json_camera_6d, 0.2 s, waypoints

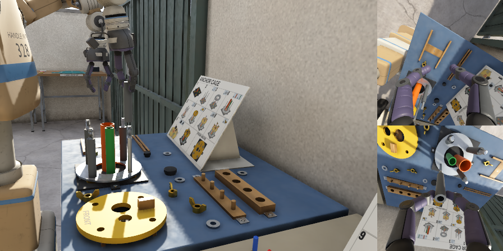R -162 -107 816, 11 93 34, -60 -21 77, 15, tips 0 -16 146, 0 16 146. L -334 -141 1130, -3 97 24, 61 -17 77, 38, tips 0 28 146, 0 -27 146. Base. Camera 367, 3 -97 -24
{"right": {"position": [-0.162, -0.107, 0.816], "rotation": [-0.790, 0.290, -0.540, -0.603, -0.205, 0.771], "gripper": 0.015, "thumb": [0.000, -0.016, 0.146], "index": [0.000, 0.016, 0.146]}, "left": {"position": [-0.334, -0.141, 1.130], "rotation": [-0.793, -0.172, 0.585, 0.609, -0.172, 0.775], "gripper": 0.038, "thumb": [0.000, 0.028, 0.146], "index": [0.000, -0.027, 0.146]}, "base": [0.000, 0.000, 0.000]}

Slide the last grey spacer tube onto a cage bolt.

{"right": {"position": [-0.160, -0.094, 0.821], "rotation": [-0.791, 0.287, -0.540, -0.603, -0.213, 0.769], "gripper": 0.000, "thumb": [0.000, -0.006, 0.142], "index": [0.000, 0.002, 0.141]}, "left": {"position": [-0.334, -0.141, 1.130], "rotation": [-0.793, -0.173, 0.585, 0.609, -0.173, 0.774], "gripper": 0.038, "thumb": [0.000, 0.028, 0.146], "index": [0.000, -0.027, 0.146]}, "base": [0.000, 0.000, 0.000]}
